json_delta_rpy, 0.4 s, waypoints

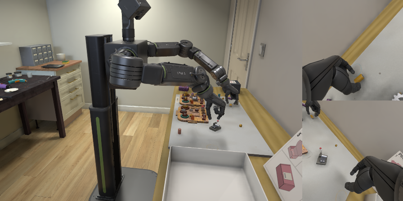R 483 -277 948, 0 1 -100, 98 18 0, 12, tips 12 22 105, 13 56 105, 6 37 62, -8 34 55, -18 33 50. L 644 163 859, 0 0 -100, -99 15 0, 16, tips 13 -19 104, 13 -59 105, 5 -36 62, -8 -34 56, -18 -33 50. Base. Camera 348 -1101 1314, -15 93 -35, 99 16 0

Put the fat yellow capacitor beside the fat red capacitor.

{"right": {"position": {"x": -0.2, "y": 0.2, "z": 0.1}, "grip": 0.16, "thumb": {"thumb_x": -0.1, "thumb_y": 0.1, "thumb_z": 0.0}, "index": {"index_x": -0.1, "index_y": -0.1, "index_z": 0.0}, "middle": {"middle_x": -0.1, "middle_y": 0.2, "middle_z": -0.4}, "ring": {"ring_x": 0.0, "ring_y": 0.1, "ring_z": 0.5}, "little": {"little_x": 0.4, "little_y": 0.3, "little_z": -0.7}}, "left": {"position": {"x": 0.4, "y": -1.9, "z": -15.6}, "rotation": {"roll": 0.0, "pitch": -0.1, "yaw": 0.0}, "grip": 0.20, "thumb": {"thumb_x": 0.1, "thumb_y": 0.2, "thumb_z": 0.0}, "index": {"index_x": -0.1, "index_y": -0.1, "index_z": 0.0}, "middle": {"middle_x": -0.8, "middle_y": 0.0, "middle_z": 0.2}, "ring": {"ring_x": 0.0, "ring_y": 0.0, "ring_z": 0.1}, "little": {"little_x": 0.2, "little_y": 0.0, "little_z": 0.1}}}
